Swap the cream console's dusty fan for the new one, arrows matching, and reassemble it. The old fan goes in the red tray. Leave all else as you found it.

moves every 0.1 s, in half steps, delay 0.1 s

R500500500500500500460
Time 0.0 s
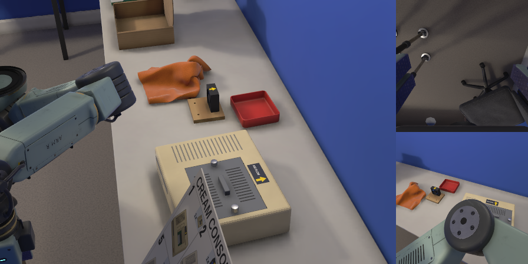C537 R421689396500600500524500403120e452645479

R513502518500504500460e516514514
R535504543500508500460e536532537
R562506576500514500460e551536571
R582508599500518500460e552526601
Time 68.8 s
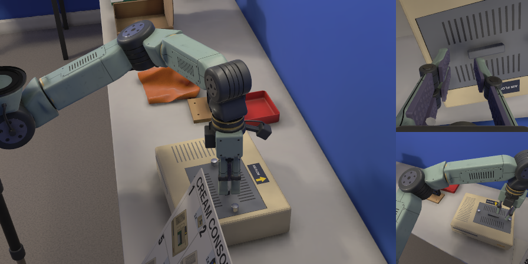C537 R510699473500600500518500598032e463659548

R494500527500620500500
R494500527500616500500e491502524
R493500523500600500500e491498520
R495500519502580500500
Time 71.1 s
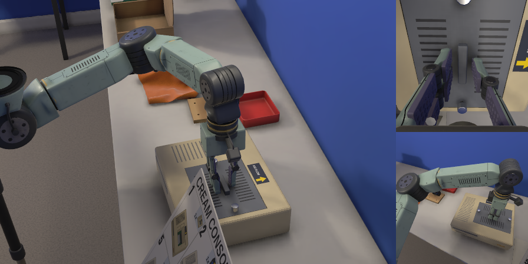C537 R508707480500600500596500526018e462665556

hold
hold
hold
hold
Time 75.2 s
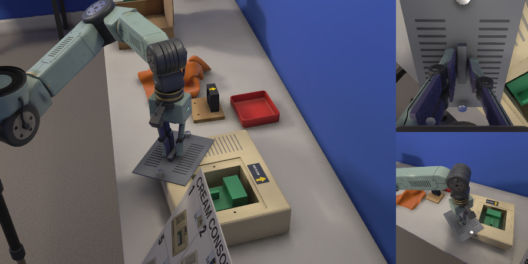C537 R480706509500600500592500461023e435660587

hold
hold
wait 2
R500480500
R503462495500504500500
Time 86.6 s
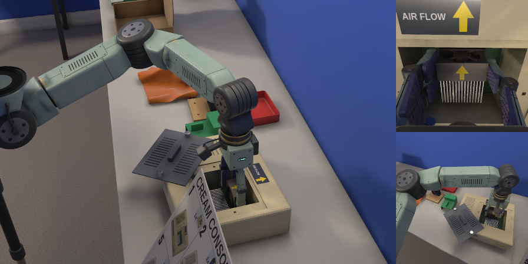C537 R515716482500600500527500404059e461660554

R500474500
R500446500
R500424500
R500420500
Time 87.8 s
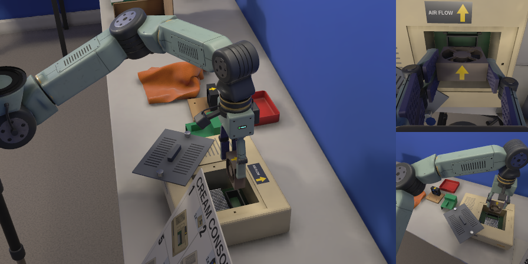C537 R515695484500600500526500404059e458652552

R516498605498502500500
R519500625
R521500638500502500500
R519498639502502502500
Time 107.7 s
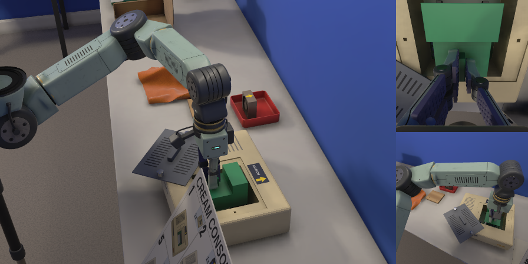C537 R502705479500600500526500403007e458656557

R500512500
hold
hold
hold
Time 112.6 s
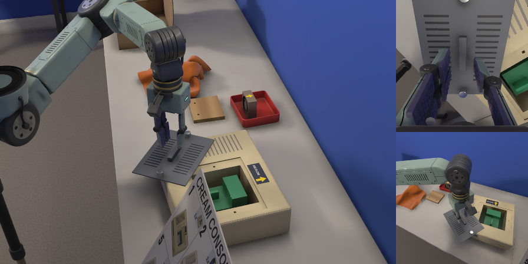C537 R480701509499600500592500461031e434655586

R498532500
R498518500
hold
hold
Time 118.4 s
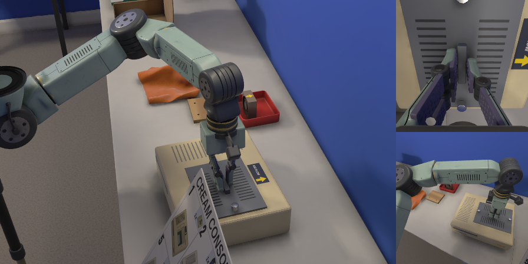C537 R508706480501600499597499526011e458654556

R498504500500500502500
R500506500
hold
R500502500500500500500
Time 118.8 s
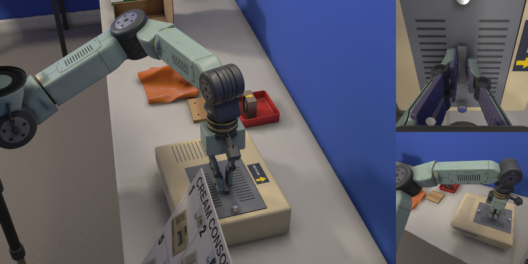C537 R508707481500600500597500526011e458655555

hold
hold
R500502500500500500520
hold
hold
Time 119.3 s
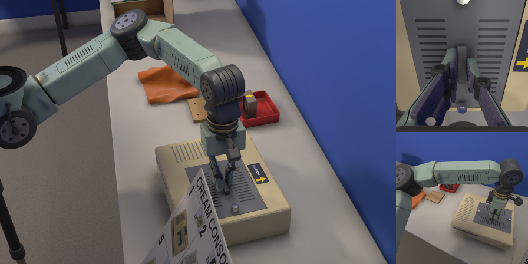C537 R508707481500600500597500526013e458655555

hold
hold
hold
hold
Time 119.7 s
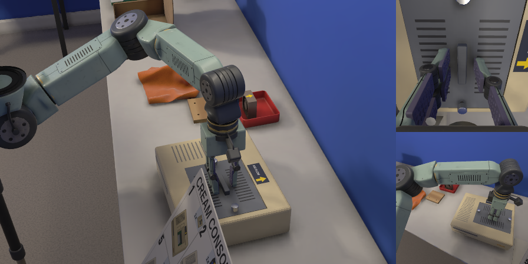C537 R508707481500600500597500526031e458655555

hold
R500482500
R500462500500494500500
R499456506500466500500e492482499
R496468515500432500500e493494509
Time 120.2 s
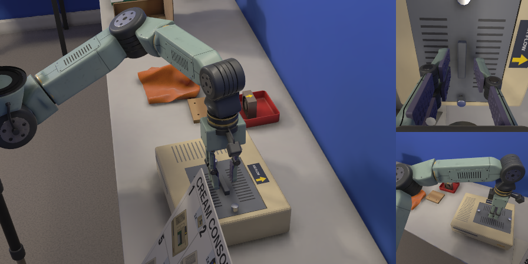C537 R508701481500600500594500535031e457652555

R495482523500406500500e488492516
R493494523500394500500e489496518
R492498526502388500500e487498520
R493500523500388500500e487494518
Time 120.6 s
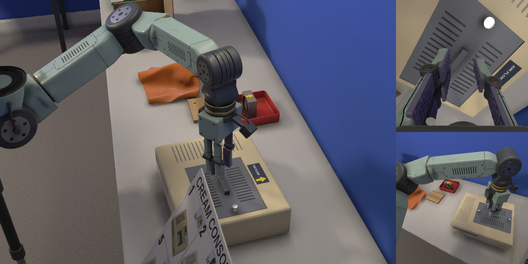C537 R507699486500600500547500588031e455652559

R494500525500388500500e489502520
R494500525500386500500e487498520
R494500525500388500500e491506520
R493498523500388500500e489498518
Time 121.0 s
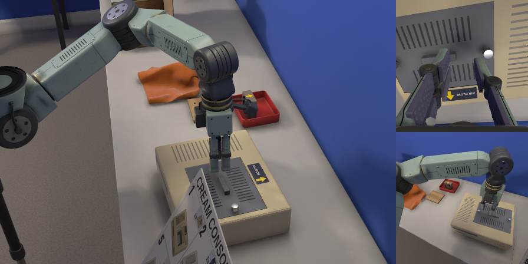C537 R506699491501600500469500595031e452651563

R493500523500388502500e489502518
R494498525500386502500e487500518
R494500525500386500500e487500518
R494500525500388500500e487504520
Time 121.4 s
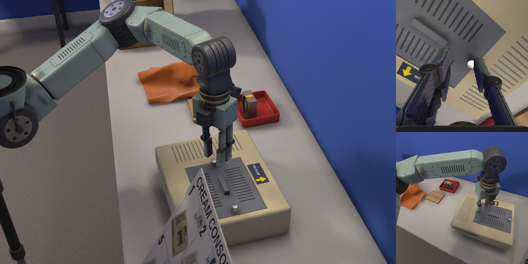C537 R504699496500600500410500544031e450651567

R493498519500406500500e488500516
R496500515500430500500
R497500509500460500500
R499500504500484500500
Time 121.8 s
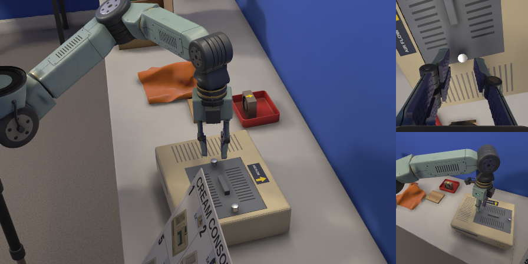C537 R503699499500600500400500493031e447650569

R500500500
hold
R500504500
R500518500
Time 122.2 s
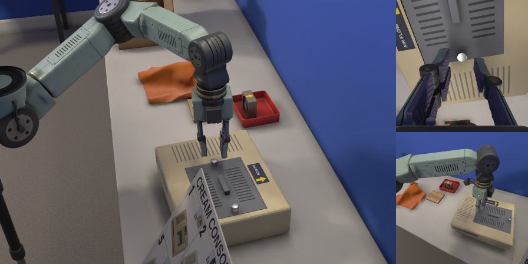C537 R503699499500600500400500492031e447650569

R500534500500498500500
R500540498
R500536500
R500522500
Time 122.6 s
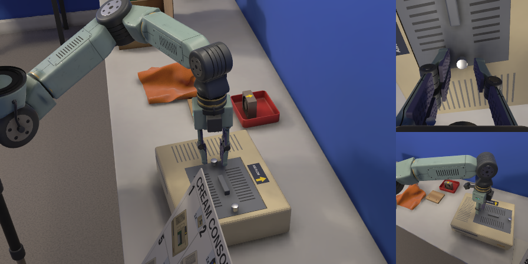C537 R503706499500600500400500491031e448653570

hold
hold
R500498500500498500476
hold
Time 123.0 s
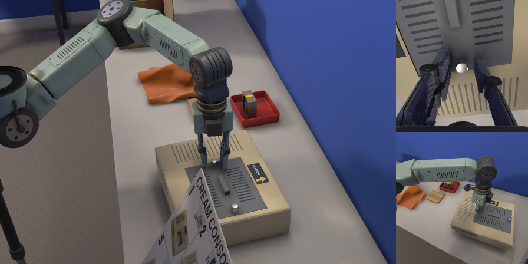C537 R503707499500600500400500490030e448653570

R500500500
hold
hold
hold
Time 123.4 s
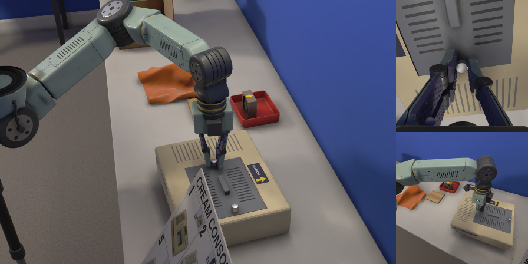C537 R503707499500600500400500490014e448653570

hold
hold
R500502500500550500500
R500504500500600500500
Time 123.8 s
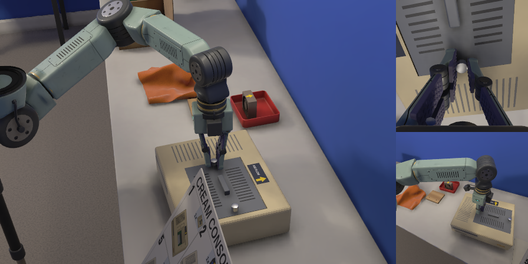C537 R503707499500600500400500501013e448654570

R502504500500626500500e515542506
R502504500500626500500
R502504500500626500500
R502504500500628500500
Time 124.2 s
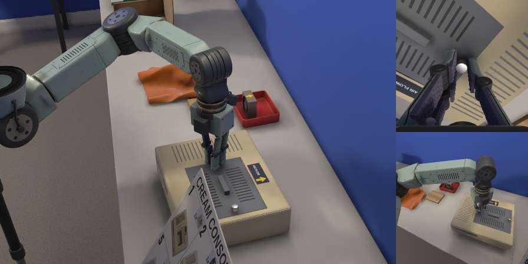C537 R503707499500600500439500579013e451661571

R502504500500626500500
R502504500500626500500e502506500
R502504500500624500500
R502504500500628500500e500500500
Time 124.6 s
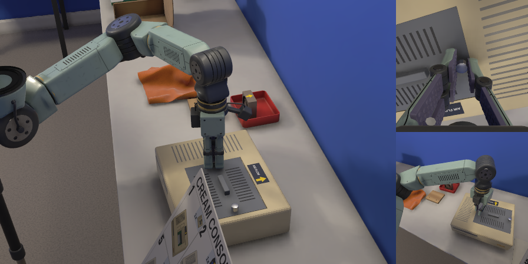C537 R503707499500600500523500597013e452664571

R502504498500628500500e502498498
R502504498500628500500
R502504498500628500500e502500498
R502504498500626500500e500496498
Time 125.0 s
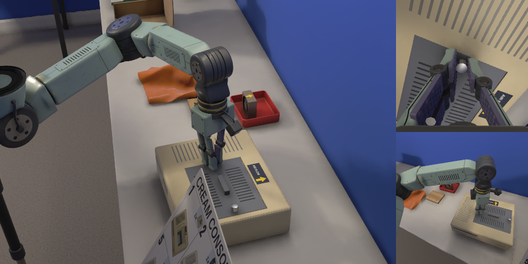C537 R503707499500600500591500542013e452664571

R502504498500624500500
R502504498500626500500e500498500
R502504498500628500500
R500506498500624500500e502506500
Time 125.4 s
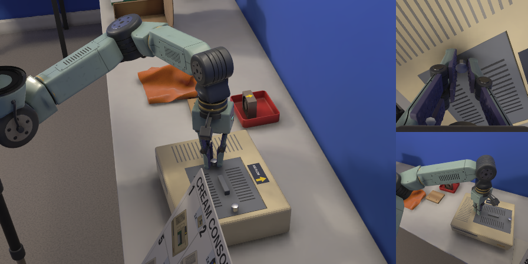C537 R503707499500600500590500457013e452664571

R500506498500628500500e498496500
R500506498500628500500
R500506498500628500500e500506502
R500506498500626500500e498496500
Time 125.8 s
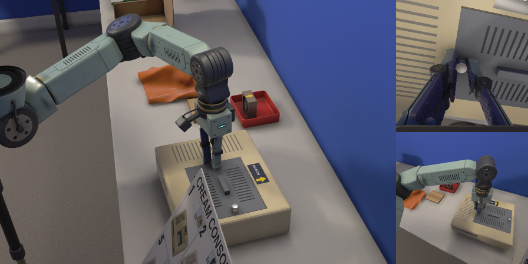C537 R503707499500600500522500402013e452665571

R500506498500626500500
R500506500500620500500
R500506500500578500500
hold
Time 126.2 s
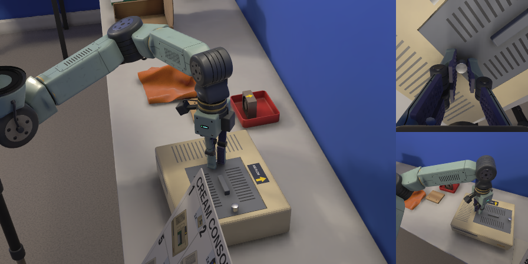C537 R503707499500600500448500414013e453666571

hold
hold
R500506500500498500510
R500506500500488500509
R500504500500448500500
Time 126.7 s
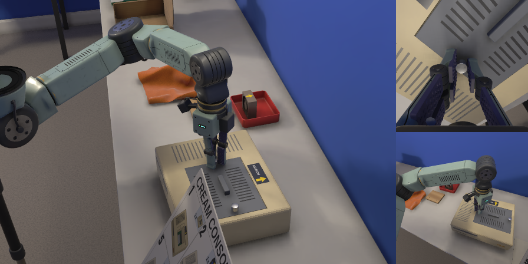C537 R503707499500600500447500415016e453667571

R500498500500404500500
R500498500500380500500
R502500500500376500500e488464498
R502500500498378500500
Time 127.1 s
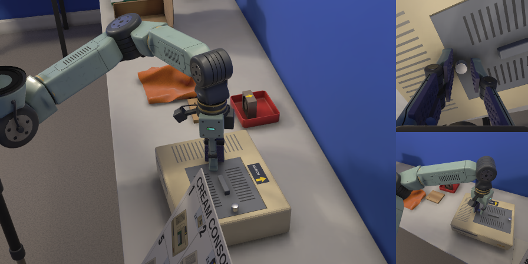C537 R503708499500600501512500401023e451661571

R500498500498376500500
R500498500500374500500
R500498500500374500500e496486499
R500500500500374500500
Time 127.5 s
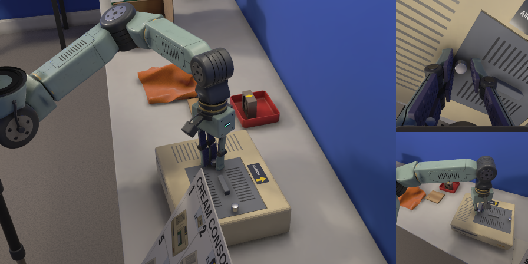C537 R504707499500600500584500446023e449655570

R500500502500376500500e498500502
R500500502500376500500e500504502
R500500500500378500500e498502502
R500500500500374500500e500500500
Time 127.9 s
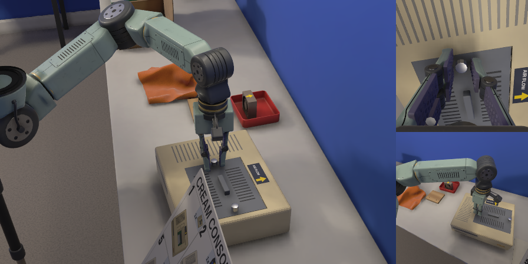C537 R504707499500600500595500531023e449655570

R498498500500376500500e498496500
R500500500500378500500e500504502
R500500500500376500500e498496500
R500500500500376500500e502502500
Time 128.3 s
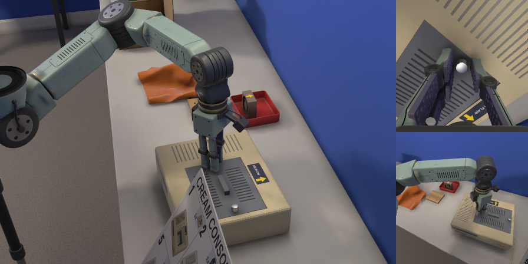C537 R503707499500600500536500593023e449655571

R498498502502376500500e500498500
R498500500500376500500e500500500
R500500500500374500500e500500500
R500500500500376500500e498494498
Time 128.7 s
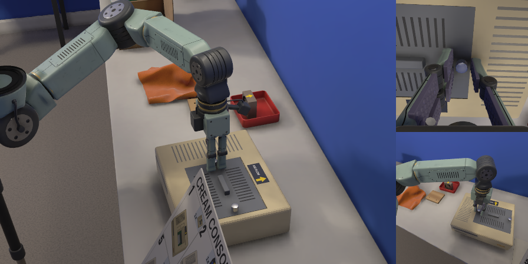C537 R503707499500600500450500587023e448655571

R500500500500376500500e502502498
R500498500500376500500
R500500498500382500485e495482495
R500498500500424500500
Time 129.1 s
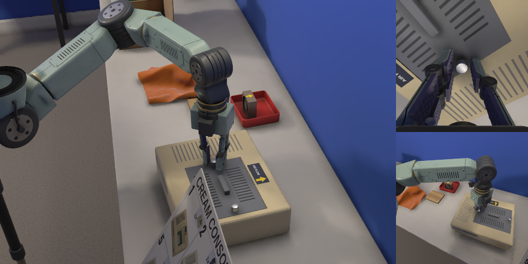C537 R503707499500600500402500517023e448652570

R500500498500464500500
R500500500500490500500
R500500500500504500500
R500500500500548500500
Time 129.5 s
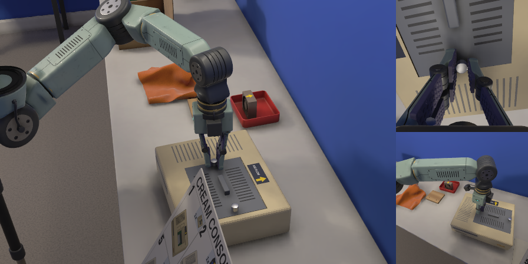C537 R503707499500600500400500491014e447651570

R500500502500594500500
R500500502500620500500
R502500502500626500500
R502500500500626500500
